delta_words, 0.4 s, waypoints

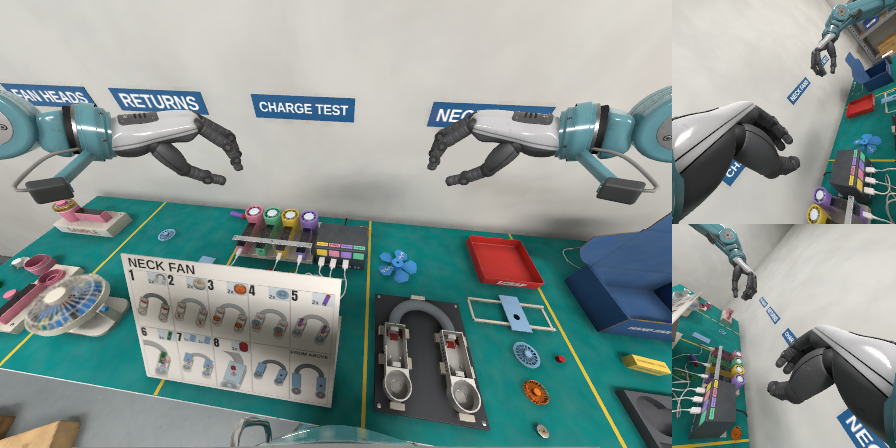R 181 205 323, -41 87 29, -71 -50 50, 24, tips 15 27 124, 21 66 125, 4 66 125. L -183 206 325, 41 86 28, -71 50 -50, 21, tips 15 -29 124, 21 -65 126, 4 -65 125. Base. Head 0 46. Camera 608, 0 72 70, 100 0 0

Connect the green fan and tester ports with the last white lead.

R right 0 close 1t500500500i500500500m500500500 L right 0t500500500i500500500m500500500 B490479507 E500499
